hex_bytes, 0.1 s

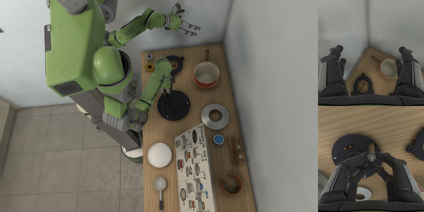R -83 1178 611, 1 100 0, 22 0 97, 10, tips 18 -11 145, 18 15 146, -18 6 145, -18 -3 146. L 54 878 845, 71 58 40, 49 0 -87, 126, tips 18 74 147, 18 -74 147, -18 -74 147, -18 74 147. Base. Camera 2040, -11 91 39, 99 11 0

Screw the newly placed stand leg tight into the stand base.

80A7D280080780AA8AFFF7FE7D482980083B83C8008308418007CF847800800800800800800000800800800800800800800800800800800800800800800
